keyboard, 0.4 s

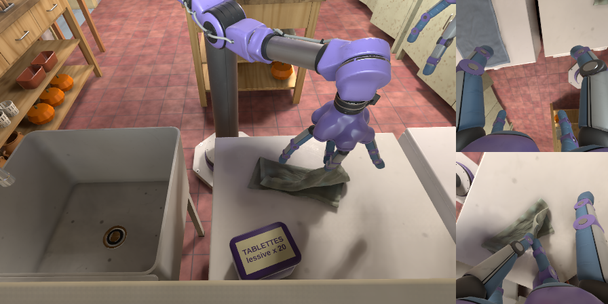R 237 536 401, 3 100 -3, -13 -3 -99, 0, tips 0 -8 183, 123 0 175, 0 10 184, -116 0 177. L 557 355 605, 14 99 -3, -82 10 -56, 195, tips 0 110 179, 110 0 179, 0 -110 179, -110 0 179. Camera 643, -3 77 64, 100 4 0

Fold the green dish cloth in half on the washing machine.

R> d8 r5 w32 i1 e3 j1
